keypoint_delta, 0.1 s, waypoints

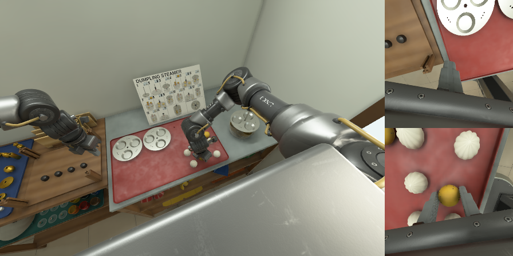R 56 719 322, 15 98 15, 70 0 -72, 40. L -423 558 264, 0 100 0, 99 0 -14, 0. Base. Head -22 54. Camera 745, 0 81 58, 100 0 0

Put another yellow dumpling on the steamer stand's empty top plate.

R500470500504500496496500504 L500500500504501499495501500 B500500500 E496499
